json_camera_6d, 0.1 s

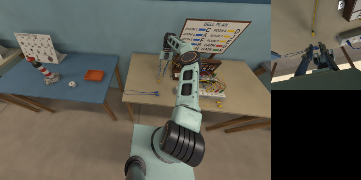R 232 -142 797, -10 91 40, 99 15 -9, 26. Base. Camera 688, 0 -55 -84
{"arm": {"position": [0.232, -0.142, 0.797], "rotation": [0.138, -0.388, 0.911, 0.985, 0.147, -0.087], "gripper": 0.026}, "base": [0.000, 0.000, 0.000]}

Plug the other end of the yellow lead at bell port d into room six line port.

{"arm": {"position": [0.232, -0.136, 0.805], "rotation": [0.139, -0.391, 0.910, 0.986, 0.144, -0.088], "gripper": 0.026}, "base": [0.000, 0.000, 0.000]}
